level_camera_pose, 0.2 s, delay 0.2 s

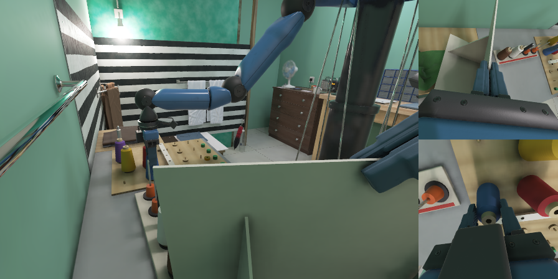R -211 352 712, 0 100 0, -41 0 91, 44. L 152 90 168, -72 69 10, -4 -18 98, 7. Base. Camera 443, 1 36 93, 100 -2 0
R447588428500600500459500591044 L538522292428569510496482598007 B500500500

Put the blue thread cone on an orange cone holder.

R448573425500600500465500593034 L538522292428569510496482598000
